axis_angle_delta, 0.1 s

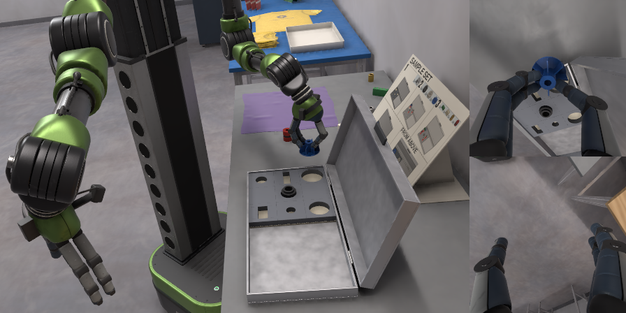R 529 -683 286, 0 0 -100, 100 0 0, 126, tips 0 -75 146, 12 74 147, -12 74 147. L 463 77 110, -3 2 -100, 99 14 -3, 20, tips 0 18 144, 12 -18 146, -12 -20 146. Base. Camera 1095 -836 778, -61 59 -53, 74 66 -12

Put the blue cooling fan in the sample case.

right position: 0.0 0.0 0.0; rotation: 0.98 0.20 -0.01 0.1
left position: 3.3 -3.7 -2.4; rotation: -0.17 0.21 -0.96 6.7; gripper: 0.5; thumb: 0.0 -2.3 -1.1; index: 0.0 1.9 -0.8; middle: 0.0 2.3 -0.9
base: 0.0 0.0 0.0
